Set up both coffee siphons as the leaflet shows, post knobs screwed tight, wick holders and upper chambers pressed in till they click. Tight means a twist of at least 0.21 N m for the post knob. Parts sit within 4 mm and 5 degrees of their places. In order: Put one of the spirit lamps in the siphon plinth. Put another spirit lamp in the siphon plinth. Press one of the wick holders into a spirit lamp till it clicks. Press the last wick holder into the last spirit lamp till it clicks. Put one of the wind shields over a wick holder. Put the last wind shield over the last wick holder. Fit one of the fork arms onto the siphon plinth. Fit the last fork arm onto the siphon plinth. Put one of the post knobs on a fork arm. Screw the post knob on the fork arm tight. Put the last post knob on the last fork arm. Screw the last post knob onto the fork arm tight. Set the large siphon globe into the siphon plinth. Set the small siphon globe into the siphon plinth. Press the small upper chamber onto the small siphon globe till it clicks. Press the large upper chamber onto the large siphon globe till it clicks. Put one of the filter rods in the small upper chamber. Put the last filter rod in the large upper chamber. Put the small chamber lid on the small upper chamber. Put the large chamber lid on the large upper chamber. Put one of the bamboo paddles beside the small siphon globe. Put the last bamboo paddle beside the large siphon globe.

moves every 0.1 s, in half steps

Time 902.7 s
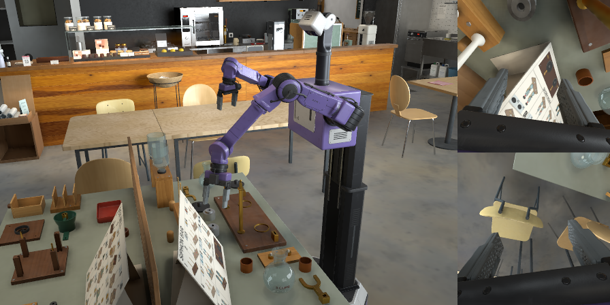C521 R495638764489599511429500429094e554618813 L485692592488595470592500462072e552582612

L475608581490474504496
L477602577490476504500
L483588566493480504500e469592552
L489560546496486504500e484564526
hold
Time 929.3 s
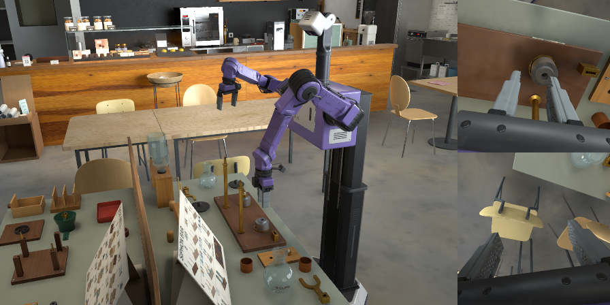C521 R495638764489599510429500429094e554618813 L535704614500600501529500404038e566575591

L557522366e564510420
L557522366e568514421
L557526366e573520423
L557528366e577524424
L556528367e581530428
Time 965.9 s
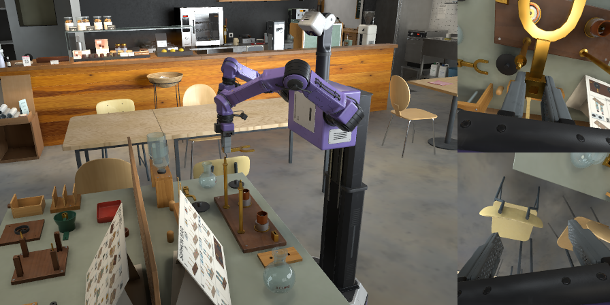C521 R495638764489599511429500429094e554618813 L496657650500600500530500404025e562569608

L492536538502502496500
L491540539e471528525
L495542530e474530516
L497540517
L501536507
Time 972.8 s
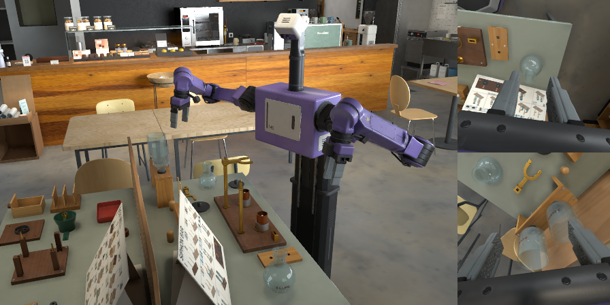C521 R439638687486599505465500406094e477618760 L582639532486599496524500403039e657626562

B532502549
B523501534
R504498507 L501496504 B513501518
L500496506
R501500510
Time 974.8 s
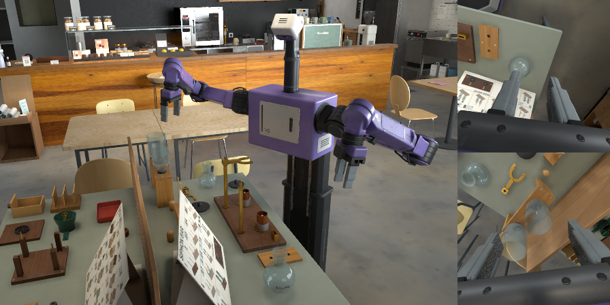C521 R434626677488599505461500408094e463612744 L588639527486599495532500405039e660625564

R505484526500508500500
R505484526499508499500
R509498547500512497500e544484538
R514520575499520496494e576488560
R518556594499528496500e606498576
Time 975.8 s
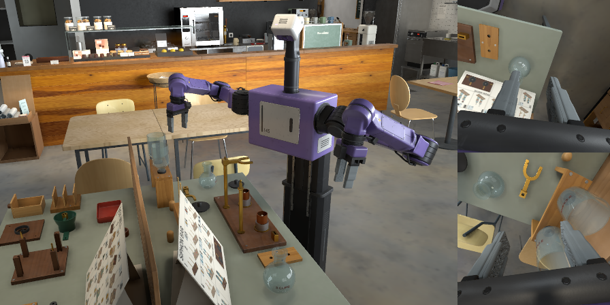C521 R438650698494600506434500425067e488615761 L588639527486599495532500405039e660625563

R508648526496534496500
R509646524496534496493
R509646524494534497500
R508646523496534498494
R506648524496534498500
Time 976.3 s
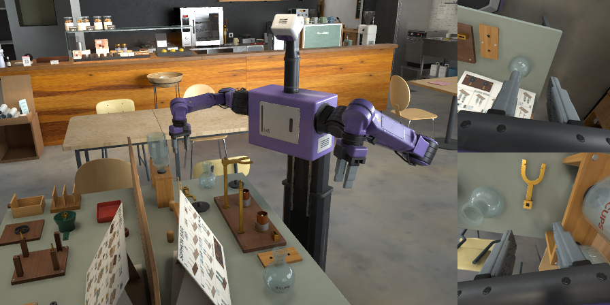C521 R440679703498600504418500442054e497624763 L588639527486599495532500405039e660625563

R506648524496534498493
R505648526496536498500
R506646524496536498493e523552492
R505636523496532498500e521554491
R505618520496528498500
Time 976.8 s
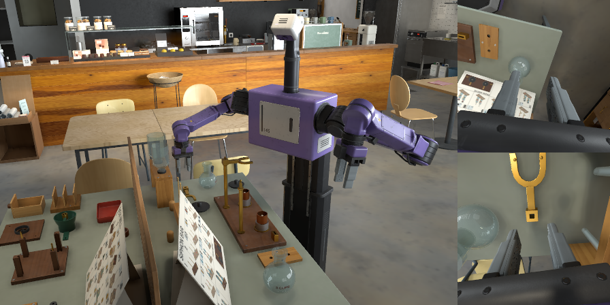C521 R441707707500600501407501463040e501633762 L588639527486599495532500405039e660625564

R504586516497520500500
R501550510
hold
hold
hold
R500504500
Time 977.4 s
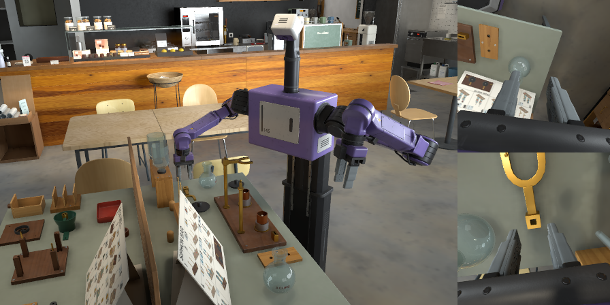C521 R441715709500600500405500470040e502637761 L588639527486599495532500405039e660625564

R501526501500502500500
R501550501500504500500
R501568501
R501574501e482512492
R501568501499502501500e482508492
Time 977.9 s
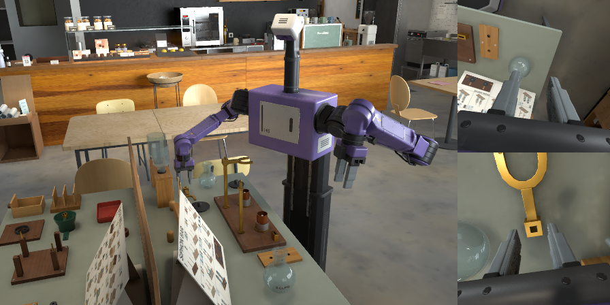C521 R441724709500600500404500471040e501640760 L588639527486599495532500405039e660625564

R501556501e485508493
R500536500
R500518500
hold
hold
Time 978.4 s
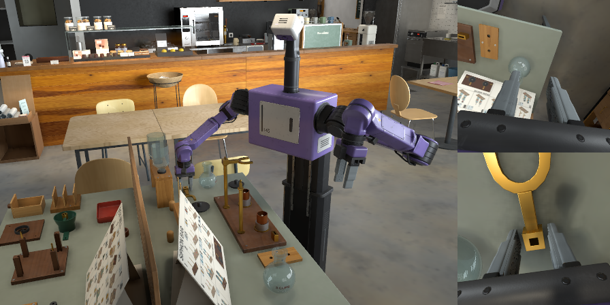C521 R441732709500600500404500472040e499641759 L588639527486599495532500405039e660625564

hold
R500500500500500500460
hold
hold
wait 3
R501480499
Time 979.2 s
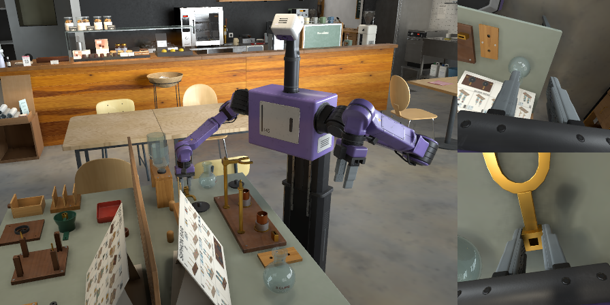C521 R441732709500600499404500472026e499641759 L588639527486599495532500405039e661625564

R502460493500498500500
R511438468500488500500
R523426440500476500500
R536424408500464500500e462474498
R544428386500456500500
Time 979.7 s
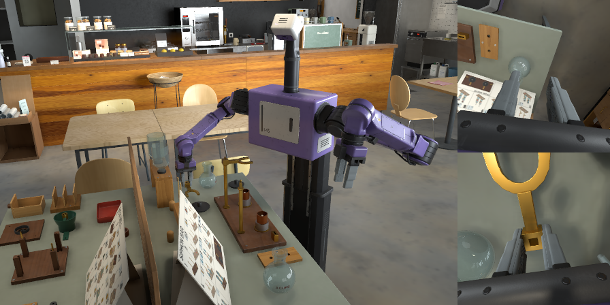C521 R445720700499600500408499460026e497636760 L588639527486599495532500405039e660625564

R550432375500452497500
R550434370500450497500
R551434368499448499500
R551434365499448499500
R553434367499448499500
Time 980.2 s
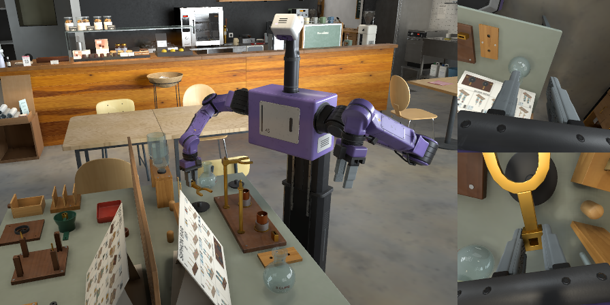C521 R455707674500600500427500431026e478631754 L588639527486599495532500405039e660625564

R554432368499448499500
R558430376499450499500
R562428380499450499500
R571426386499450499500
R578424387499450499500
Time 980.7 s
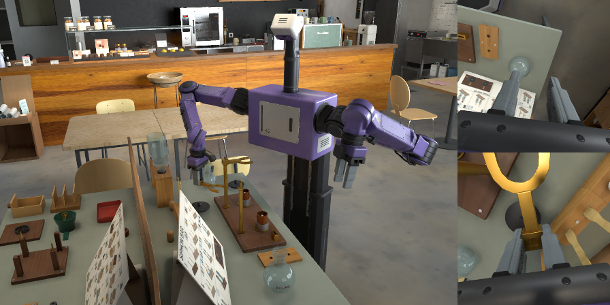C521 R466694650499600501455500411026e452609729 L588639527486599495532500405039e660625564

R586424393499448499500
R593422398499448499500
R599420403499448499500
R601418406500448497500
R603418408499448496500
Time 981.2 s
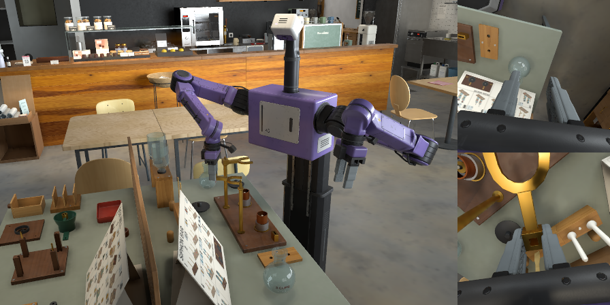C521 R484679631499600501488501401026e446591700 L588639527486599495532500405039e660625564

R603420408499448496500
R603418408497450497500
R600420410499450499500
R592426420499456499500
R578438431499462499500
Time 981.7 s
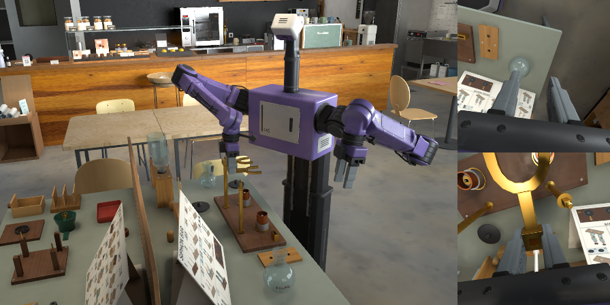C521 R503664614499600501521501402026e452581676 L588639527486599495532500405039e660625564

R553456455497474497500
R528474474
hold
R502494496
hold
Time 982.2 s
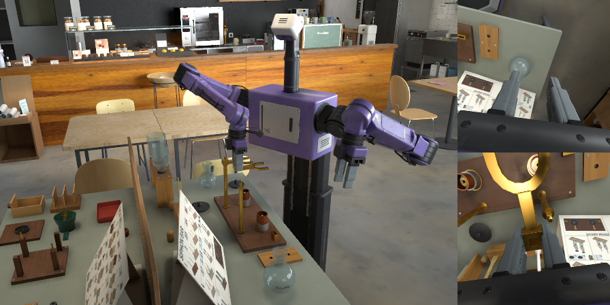C521 R508660610500600500529500404026e456579670 L588639527486599495532500405039e661625564

R501498499501500499500
hold
hold
R505510487
R508522473500500497500
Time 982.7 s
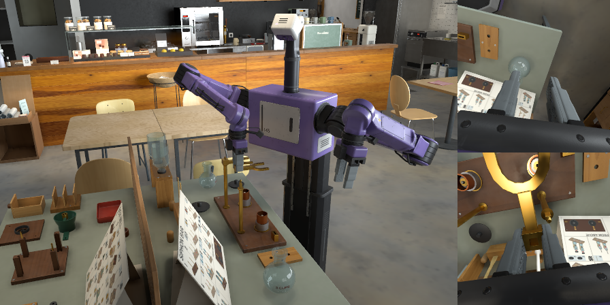C521 R508661609500600500529500404026e456579669 L588639527486599495532500405039e660625564

R512534464
R514540462
R511542471500498497500
R507540485
R503534494
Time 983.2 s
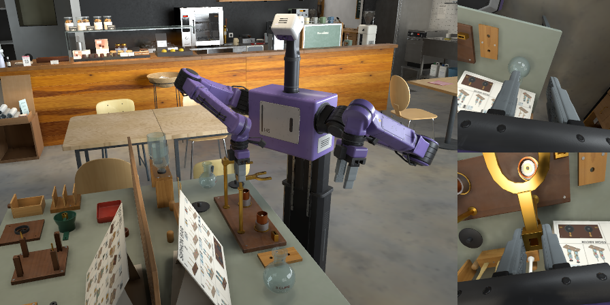C521 R510669603501600501530500405026e457583661 L588639527486599495532500405039e661625564

R501528501
R500518503
hold
hold
R500500500
hold
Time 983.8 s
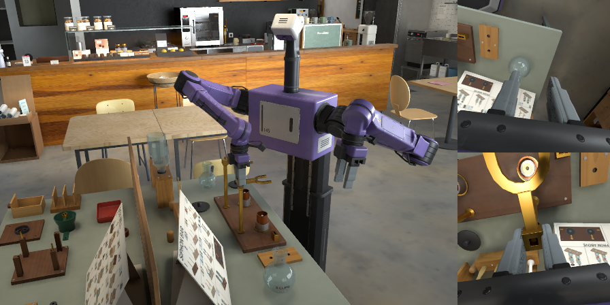C521 R511672603502600501530500405026e457585660 L588639527486599495532500405039e660625564

hold
R500506500
R500516500
R500522500
R500524500
hold
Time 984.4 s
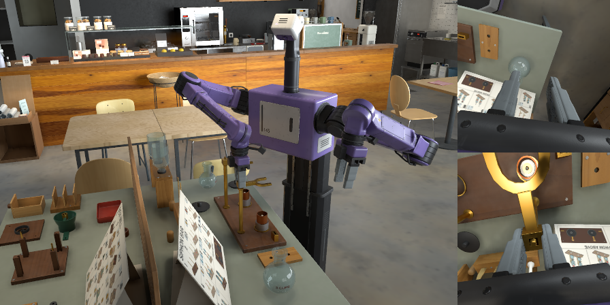C521 R511675603501600501530500405026e457586659 L588639527486599495532500405039e660625564

hold
R499502501
hold
hold
R499502501500500500514
hold
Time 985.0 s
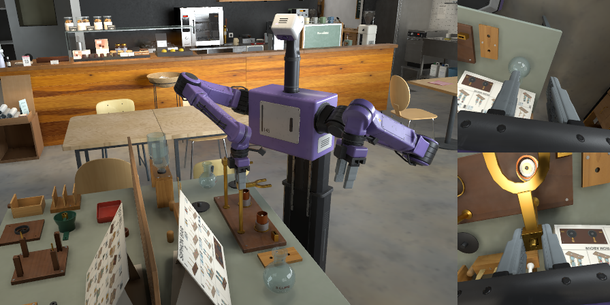C521 R511676603501600500530500405031e457587659 L588639527486599495532500405039e661625564

hold
hold
hold
hold
R500464500
R497432500500502500500
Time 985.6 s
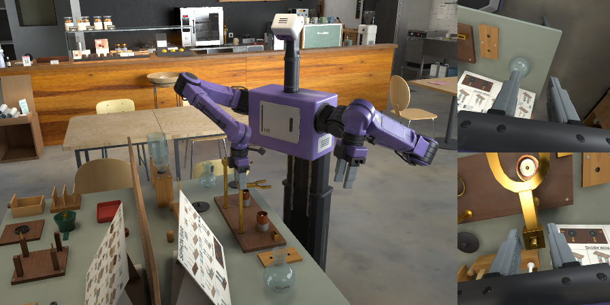C521 R510675603501600500530500405040e457587659 L588639527486599495532500405039e660625564

R480414497500510500500
R463424496500520500500
R442450494500532500500
R429478493501542501500
R420498491501548501500
